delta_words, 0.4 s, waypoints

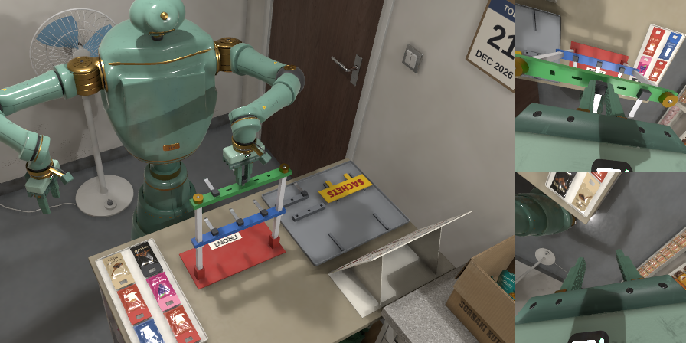R -516 1191 1043, 0 100 -1, -16 0 -99, 55. L 32 1130 1113, 2 100 -4, -87 0 -50, 19. Base. Camera 1543, 5 70 71, 100 -7 0

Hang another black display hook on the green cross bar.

R right 0 L down 3 away 1 tipaway 0 close 19 B500500500
